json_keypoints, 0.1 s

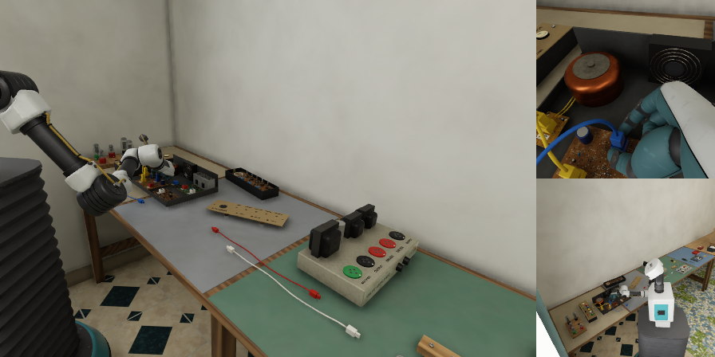R 496 -365 43, 39 52 -76, 74 -67 -8, 8, tips 18 31 124, 16 64 125, 7 45 64, -10 43 57, -22 41 52. Base. Camera -736 -828 522, 94 -2 -35, 0 -100 5
{"arm": {"points": [449.6, -426.8, 134.2, 485.4, -355.1, 43.9, 506.2, -374.0, 41.5], "thumb": [17.6, 31.2, 123.7], "index": [16.2, 64.2, 125.2], "middle": [6.6, 44.7, 63.6], "ring": [-10.1, 42.7, 56.6], "little": [-22.4, 41.1, 51.8]}, "base": [0.0, 0.0, 0.000]}

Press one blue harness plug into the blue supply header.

{"arm": {"points": [447.1, -429.7, 144.8, 479.3, -354.5, 54.9, 507.6, -380.2, 51.7], "thumb": [15.9, 24.2, 123.6], "index": [15.1, 70.4, 125.2], "middle": [6.6, 43.2, 71.0], "ring": [-10.1, 40.9, 61.2], "little": [-21.8, 40.5, 55.4]}, "base": [0.0, -0.2, 0.000]}
